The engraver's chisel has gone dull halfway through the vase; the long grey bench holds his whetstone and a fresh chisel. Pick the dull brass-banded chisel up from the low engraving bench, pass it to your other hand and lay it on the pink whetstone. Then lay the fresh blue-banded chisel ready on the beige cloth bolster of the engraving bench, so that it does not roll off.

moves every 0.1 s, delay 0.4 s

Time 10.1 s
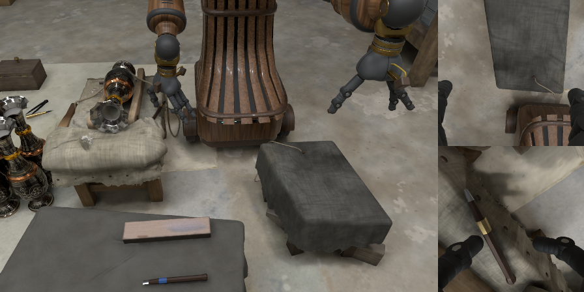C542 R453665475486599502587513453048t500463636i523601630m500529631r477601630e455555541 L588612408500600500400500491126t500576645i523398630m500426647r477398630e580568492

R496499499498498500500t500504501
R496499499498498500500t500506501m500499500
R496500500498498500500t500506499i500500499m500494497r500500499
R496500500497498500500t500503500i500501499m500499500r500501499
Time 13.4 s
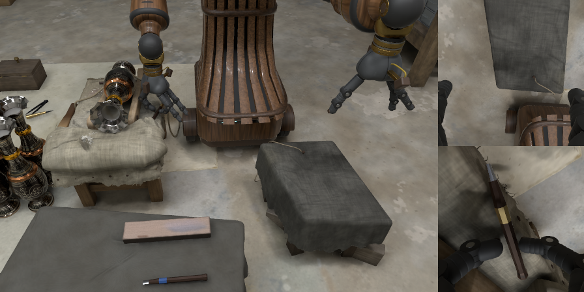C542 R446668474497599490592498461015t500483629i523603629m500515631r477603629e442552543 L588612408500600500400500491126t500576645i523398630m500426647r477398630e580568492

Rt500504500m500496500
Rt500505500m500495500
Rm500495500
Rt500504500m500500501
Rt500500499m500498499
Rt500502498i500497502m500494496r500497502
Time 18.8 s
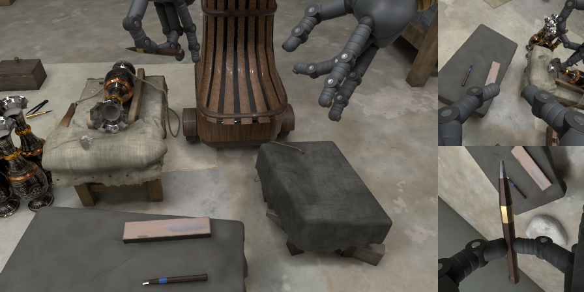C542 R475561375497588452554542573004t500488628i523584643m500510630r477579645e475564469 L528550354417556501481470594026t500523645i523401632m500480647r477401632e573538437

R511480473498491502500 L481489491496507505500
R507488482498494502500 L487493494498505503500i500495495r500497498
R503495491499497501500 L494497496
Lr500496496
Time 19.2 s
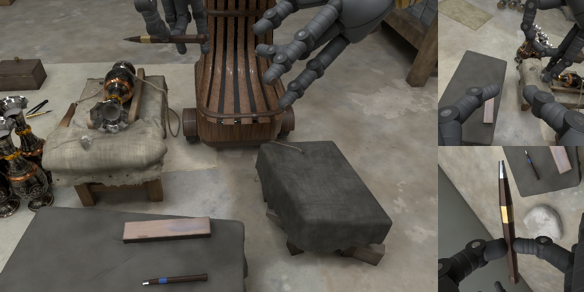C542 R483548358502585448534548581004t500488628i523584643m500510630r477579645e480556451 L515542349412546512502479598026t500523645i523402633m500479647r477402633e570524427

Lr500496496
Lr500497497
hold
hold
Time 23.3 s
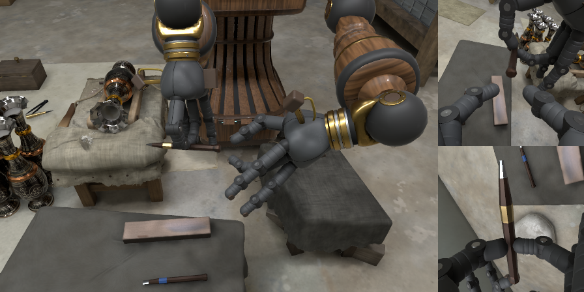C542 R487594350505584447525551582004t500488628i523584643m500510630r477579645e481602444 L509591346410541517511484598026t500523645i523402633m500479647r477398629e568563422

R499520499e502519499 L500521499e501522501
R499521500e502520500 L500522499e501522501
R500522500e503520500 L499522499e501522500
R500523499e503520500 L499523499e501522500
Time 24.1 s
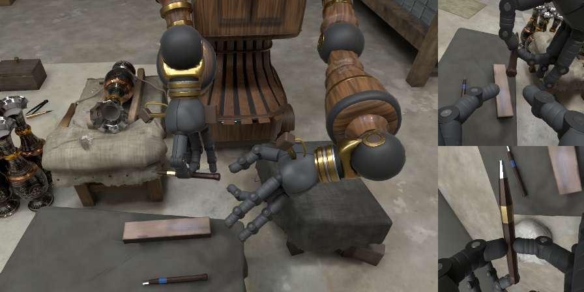C542 R487612350505584447525551582004t500488628i523584643m500510630r477579645e481620444 L509609346410541517511484598026t500523645i523402633m500479647r477398629e569581422

R499521499e502519500 L499522499e501521500
R499521500e502519500 L499521499e501522500
R500520500e502519499 L499520499e501522501
R500519500e503519498 L500519499e501523501
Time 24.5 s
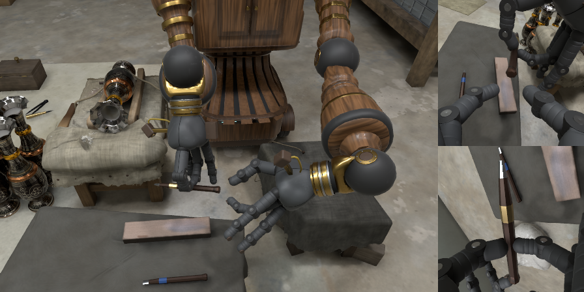C542 R487621350505584447525551582004t500488628i523584643m500510630r477579645e481629444 L509618346410541517511484598026t500523645i523402633m500479647r477398629e569590422

R499515499e502517496 L500516499e500523501
R499512499e502513498 L500513500e500517501
R500509500e502508500 L499509500e500510501
R500506500e502504501 L499506499e501505500
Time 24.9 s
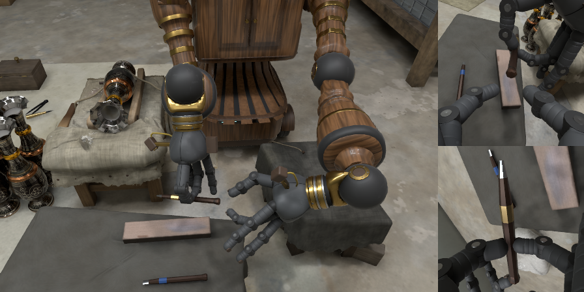C542 R487629350505584447525551582004t500488628i523584643m500510630r477579645e481638444 L509626346410541517511484598026t500523645i523402633m500479647r477398629e568599422

hold
hold
hold
hold
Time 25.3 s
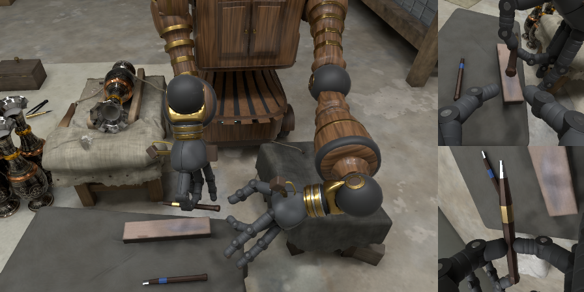C542 R487635349505584446525551582004t500488628i523584643m500510630r477579645e481645443 L509632346410541517511484598026t500523645i523402633m500479647r477398629e568606422

R500502505 L499501502499502499500
R500502511 L497499505499504497500
R501502513 L496498507499505496500
R501501511 L495498508498505496500
R500501506 L489501508498504497500
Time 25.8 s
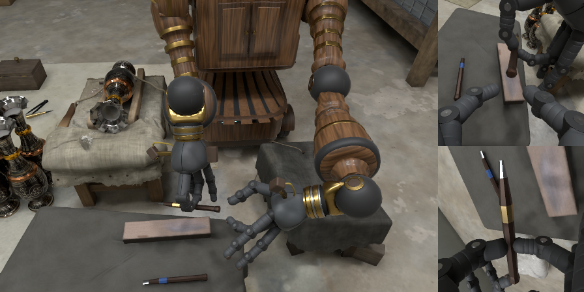C542 R487635349505584446525551582004t500488628i523584643m500510630r477579645e481645443 L509633346410541517511484598026t500523645i523402633m500479647r477398629e568607422

L483502508499503497500
L480503506
L479504505
L481505503
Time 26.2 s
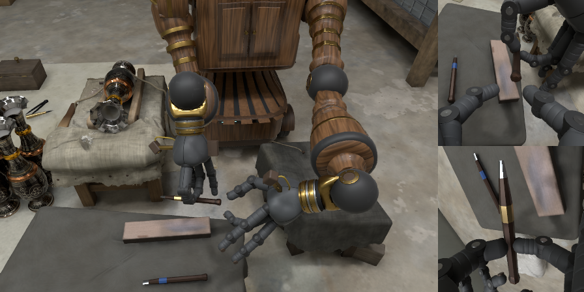C542 R487636355505584446525551582004t500488628i523584643m500510630r477579645e484647447 L507632349414546521516486598026t500523645i523402633m500479647r477398629e566607422

L485504502
L492502501
L497502500
hold
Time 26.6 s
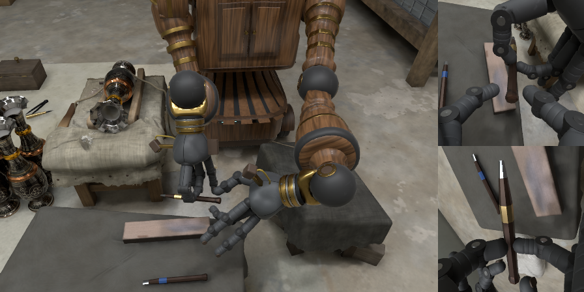C542 R487636355505584446525551582004t500488628i523585643m500510630r477579645e484647447 L499632353416549523519486597026t500523645i523402633m500479647r477398629e561608423

L499502499500501500500
hold
L500501499
hold
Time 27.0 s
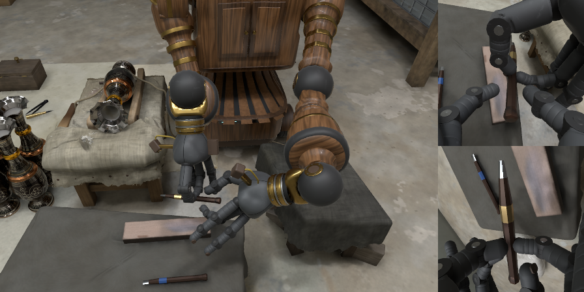C542 R487636355505584447525551582004t500488628i523585643m500510630r477579645e484647447 L495633353416549523519486597026t500523645i523402633m500479647r477398629e559608424

hold
L500502500
hold
hold
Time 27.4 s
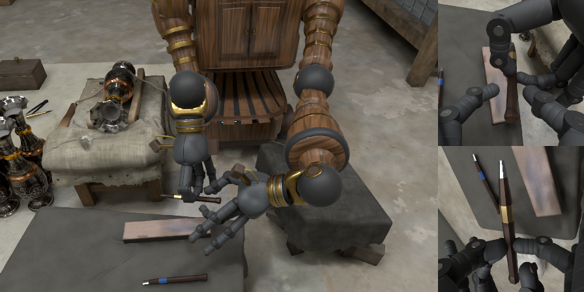C542 R487636355505584447525551582004t500488628i523585643m500510630r477579645e484647447 L495633353416548524519486597026t500523645i523402633m500479647r477398629e559607423

hold
Lt500494500m500505500
hold
Lt500494500m500505500
Lt500494500m500505500
Lt500494500m500505500
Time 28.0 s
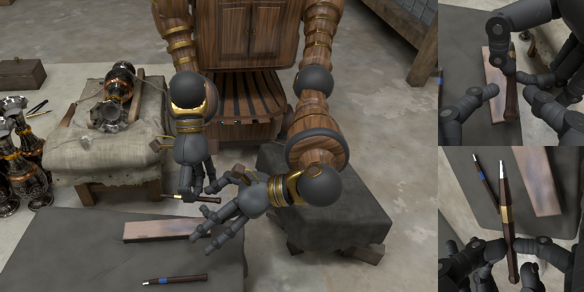C542 R487636355505584447525551582004t500488628i523585643m500510630r477579645e484647447 L495633354416548524519486597026t500523645i523402633m500479647r477398629e559608424

Lt500494500m500505500
Lt500499500m500505500
Lt500495497m500507497r500500501
R500501500 Lt500485493i500498498m500521490r500504503
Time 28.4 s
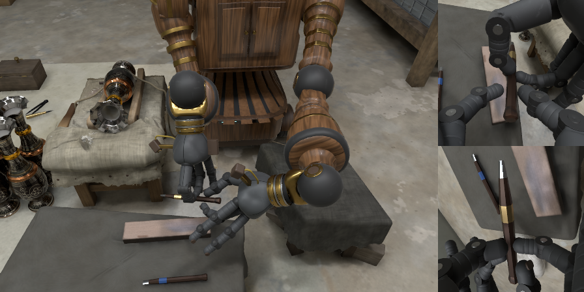C542 R487636355505584447525551582004t500488628i523585643m500510630r477579645e484647447 L495633354416548524519486597015t500517645i523402633m500484647r477398629e559608424

Lt500477488i500501501m500532481r500506505
Lt500475486i500504503m500534478r500509507
Li500505504m500534478r500506504
Lt500476487i500505504r500503502
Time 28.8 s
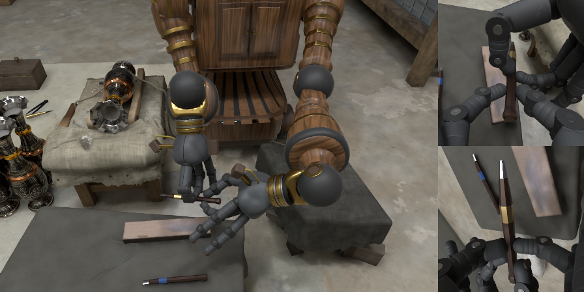C542 R487636355505584447525551582004t500488628i523585643m500510630r477579645e484647447 L495633353416548524519486597008t500514646i523402633m500488647r477397629e559608424

Lt500481491i500506504m500528485r500501501
Lt500487495m500519491r500501500
Rt500503498i500502499m500495497 Lt500489496m500517493r500499499
Rt500499500i500501500m500499500 Li500503502m500517492
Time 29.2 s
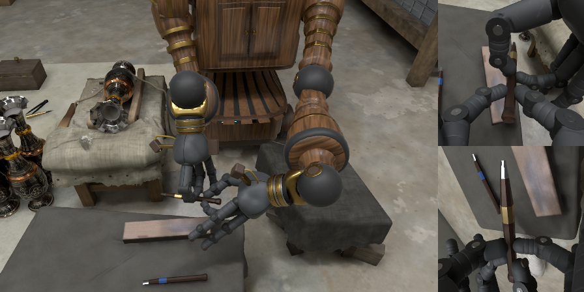C542 R488636355505584447525551582004t500488628i523585643m500510630r477579645e484647447 L495633354416548524519486597005t500512644i523406636m500489646r477410639e559608424

R499500500t500498500m500501500 Lt500488495i500503502r500503502
Rt500497500m500503500
R498498500t500496500i500499500m500504500 Li500501500
R497496500t500492500i500505497m500509499r500507496 Lr500501500
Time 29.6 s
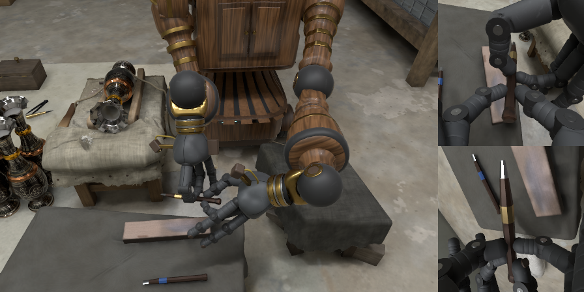C542 R487636355505584447525551582004t500488628i523585643m500510630r477579645e484647447 L495633354416548524519486597006t500513645i523412640m500489646r477413641e559608424

R496495501t500491501i500511492m500510500r500514492 L500505499
R496496501i500512492r500518489 L500512497i500503501
R495496498501502499500t500496500i500509493m500504500r500515490 L498518495499499501500i500504502r500502501
R495496493502504498500t500498500i500508494m500501500r500511492 L496523496497499503500i500505502r500504502
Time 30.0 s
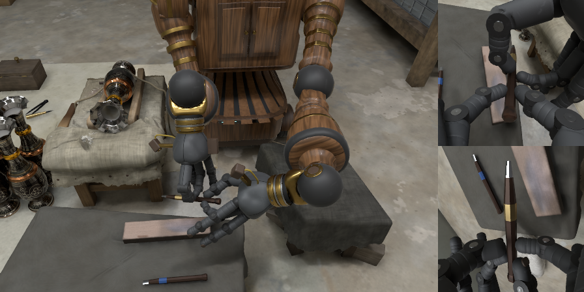C542 R487635355505584447525551582010t500485628i523585643m500513631r477579645e484647447 L495633353416549524519486597006t500512645i523415642m500489646r477416643e559608424

R494495487502507497500i500504497 L493524498495499504500i500505502
R491494480503510495500i500504496r500504497 L491522500493499505500
R489493476504513494500i500504496 L490520502492499506500
R488492473505515494500r500501499 L489520502492499507500r500502501
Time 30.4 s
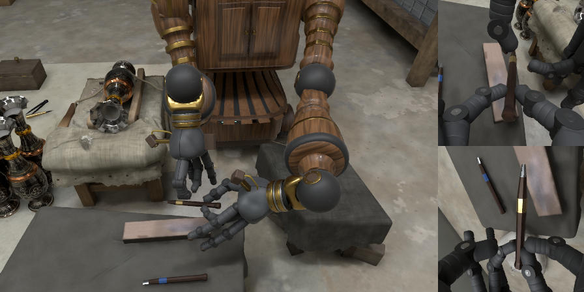C542 R485632355504585447526550582027t500477629i523595636m500522631r477596635e482646445 L495637353415548523519487597006t500512645i523417643m500489646r477416642e560606423

R487492473505515493500i500503498 L490518502493499506500
R486493475505515493500 L492515501494499505500
R485495477505516493500i500504496r500502498 L495510501496499503500
R484497478504516493500
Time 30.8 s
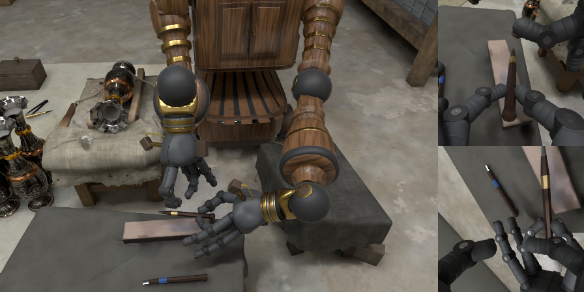C542 R482629348502587450541544579028t500476629i523598633m500522631r477602630e476641436 L491647353412543517518498598006t500512645i523422645m500489646r477420644e559612426

R482499480504515493500i500502498 L499502499
R481500482505515493500
R481501484505515493500
R481501484504515493500
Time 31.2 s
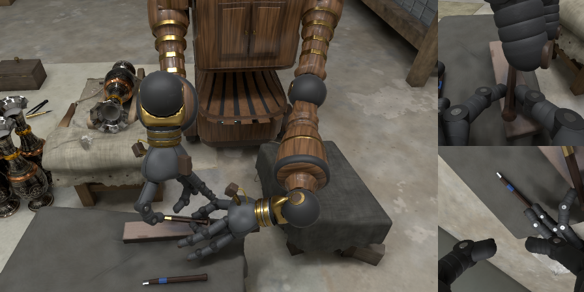C542 R476626337500591458564533570028t500476629i523601631m500522631r477601631e469630425 L488653354408538513517508598006t500512645i523422645m500489646r477421645e558618429

R482501484504515494500
R483500484504514494500
R486501487504511495500
R489501491502508496500
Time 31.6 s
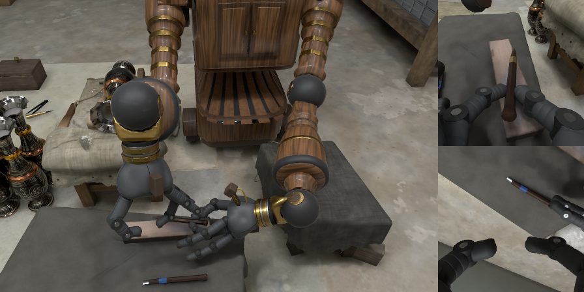C542 R469625329501593463580522557028t500476629i523603629m500522631r477601631e462622418 L488653353408538512517508598006t500512645i523422645m500489646r477421645e558618429

R494501495501505498500
R497501498
hold
hold
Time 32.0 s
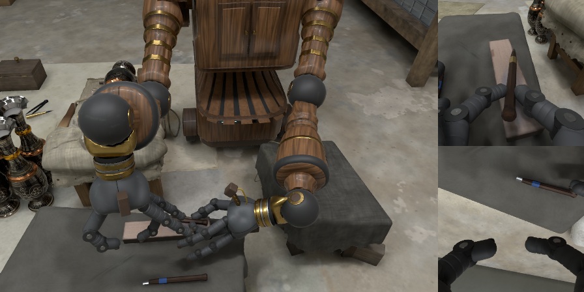C542 R461625322502595470592509537028t500476629i523603629m500522631r477601631e457613414 L488653353408538512517508598006t500512645i523422645m500489646r477421645e558618429

L498503500500499502500
L497506500500498503500
L497508501501497503500
L496508501501497504500
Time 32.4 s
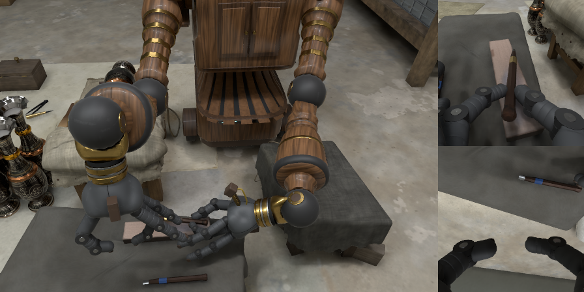C542 R459625321503596471594507533028t500476629i523603629m500522631r477601631e456611413 L488653353408538512517508598006t500512645i523422645m500489646r477421645e558618429

L496509500501497503500
L497509500501498502500
L498509500
L499508499
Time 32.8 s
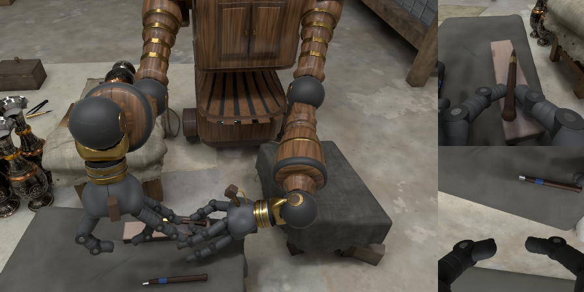C542 R459625321503596471594508533028t500476629i523603629m500522631r477601631e456612413 L487654354407535510514509599006t500512645i523422645m500489646r477421645e558620431

hold
hold
L499502500
hold
